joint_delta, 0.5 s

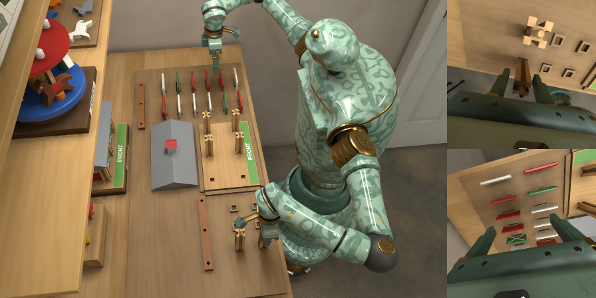R joints 130 62 -101 113 -114 121 -171, 444 -304 197, 0 0 -100, 0 100 0, 110. L joints 127 88 -110 129 132 -115 79, 362 388 97, 0 1 -100, -1 -100 -1, 46. Torso joints 260. Base. Camera 540 874 1193, -7 -60 -80, -99 11 0

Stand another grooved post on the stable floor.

L499501500501499501499469
